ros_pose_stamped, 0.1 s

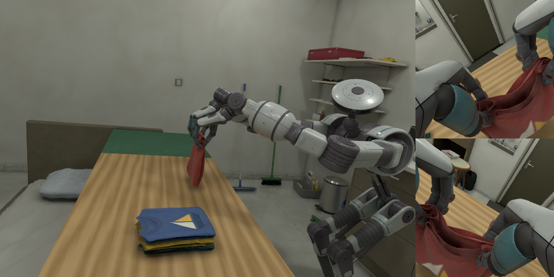R 976 -79 230, 8 14 -99, 99 14 10, 1, tips 21 47 154, 29 70 154, 5 67 156. L 974 58 228, 7 -14 -99, -98 16 -9, 0, tips 24 -53 152, 31 -75 153, 6 -67 156. Base. Camera 1239 1314 551, -22 -95 -22, -97 19 11
right_pose: {position: {x: 0.9756, y: -0.0793, z: 0.2299}, orientation: {x: -0.651, y: -0.754, z: -0.080, w: 0.018}}
right_gripper: {position: 0.0009}
right_thumb: {thumb_x: 0.0212, thumb_y: 0.0471, thumb_z: 0.1536}
right_index: {index_x: 0.0286, index_y: 0.0699, index_z: 0.1540}
right_middle: {middle_x: 0.0055, middle_y: 0.0669, middle_z: 0.1558}
left_pose: {position: {x: 0.9742, y: 0.0578, z: 0.2276}, orientation: {x: 0.645, y: -0.761, z: 0.074, w: 0.019}}
left_gripper: {position: 0.0000}
left_thumb: {thumb_x: 0.0244, thumb_y: -0.0527, thumb_z: 0.1517}
left_index: {index_x: 0.0308, index_y: -0.0753, index_z: 0.1526}
left_middle: {middle_x: 0.0064, middle_y: -0.0671, middle_z: 0.1558}
base: {forward: 0.0000, left: 0.0000, turn_left: 0.000}

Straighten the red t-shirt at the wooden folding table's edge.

right_pose: {position: {x: 0.9958, y: -0.0801, z: 0.2369}, orientation: {x: -0.652, y: -0.754, z: -0.071, w: 0.026}}
right_gripper: {position: 0.0000}
right_thumb: {thumb_x: 0.0257, thumb_y: 0.0831, thumb_z: 0.1367}
right_index: {index_x: 0.0286, index_y: 0.0488, index_z: 0.1447}
right_middle: {middle_x: 0.0068, middle_y: 0.0518, middle_z: 0.1482}
left_pose: {position: {x: 0.9950, y: 0.0578, z: 0.2355}, orientation: {x: 0.649, y: -0.757, z: 0.067, w: 0.029}}
left_thumb: {thumb_x: 0.0258, thumb_y: -0.0814, thumb_z: 0.1373}
left_index: {index_x: 0.0297, index_y: -0.0617, index_z: 0.1472}
left_middle: {middle_x: 0.0064, middle_y: -0.0528, middle_z: 0.1481}
base: {forward: 0.0001, left: 0.0000, turn_left: 0.000}
